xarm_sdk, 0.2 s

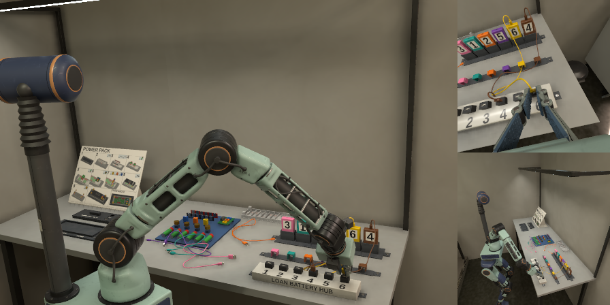R 541 -381 929, 64 16 -76, 23 -97 -1, 14. Base. Camera -607 -933 1644, 74 63 -26, 64 -77 -6
arm.set_servo_cartesian([540.7, -381.0, 929.4, -179.0, -40.9, 12.5])
arm.set_gripper_position(86)
base.move(0.0, 0.0, 0.0)

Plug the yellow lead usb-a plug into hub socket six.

arm.set_servo_cartesian([540.1, -382.4, 920.1, -179.1, -39.8, 12.3])
arm.set_gripper_position(0)
base.move(0.1, -0.2, 0.0)
